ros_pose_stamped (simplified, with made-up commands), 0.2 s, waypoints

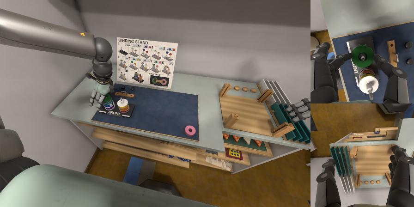R 473 -504 240, 0 0 -100, 0 100 0, 126, tips 0 -75 145, 23 74 147, 0 74 147, -23 74 147. L 516 379 113, 10 33 -94, 96 -28 0, 49, tips 0 35 145, 23 -79 145, 0 -31 146, -23 -78 144. Base. Head 12 50. Camera 130 15 596, 63 13 -77, 20 -98 0
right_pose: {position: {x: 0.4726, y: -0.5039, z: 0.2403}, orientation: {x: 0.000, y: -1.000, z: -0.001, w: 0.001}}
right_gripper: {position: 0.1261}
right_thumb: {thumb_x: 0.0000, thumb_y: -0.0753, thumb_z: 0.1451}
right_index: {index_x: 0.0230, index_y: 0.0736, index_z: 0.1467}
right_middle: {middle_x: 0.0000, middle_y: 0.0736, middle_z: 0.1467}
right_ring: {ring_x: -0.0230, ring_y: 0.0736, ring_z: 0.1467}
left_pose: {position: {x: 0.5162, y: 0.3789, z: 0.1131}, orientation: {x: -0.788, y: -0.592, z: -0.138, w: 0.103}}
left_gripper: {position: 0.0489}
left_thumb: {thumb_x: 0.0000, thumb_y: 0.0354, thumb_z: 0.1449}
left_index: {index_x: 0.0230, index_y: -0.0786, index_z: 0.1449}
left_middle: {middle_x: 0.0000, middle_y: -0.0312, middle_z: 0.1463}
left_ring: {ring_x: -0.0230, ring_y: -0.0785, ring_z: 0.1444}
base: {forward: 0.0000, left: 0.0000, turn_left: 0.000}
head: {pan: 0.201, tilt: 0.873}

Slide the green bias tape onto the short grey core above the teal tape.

right_pose: {position: {x: 0.4725, y: -0.5042, z: 0.2401}, orientation: {x: 0.000, y: -1.000, z: -0.001, w: 0.000}}
left_pose: {position: {x: 0.5160, y: 0.3785, z: 0.1089}, orientation: {x: -0.788, y: -0.591, z: -0.138, w: 0.102}}
left_gripper: {position: 0.0345}
left_thumb: {thumb_x: 0.0000, thumb_y: 0.0247, thumb_z: 0.1431}
left_index: {index_x: 0.0230, index_y: -0.0790, index_z: 0.1445}
left_middle: {middle_x: 0.0000, middle_y: -0.0150, middle_z: 0.1425}
left_ring: {ring_x: -0.0230, ring_y: -0.0782, ring_z: 0.1445}
base: {forward: 0.0000, left: -0.0001, turn_left: 0.000}
head: {pan: 0.199, tilt: 0.873}
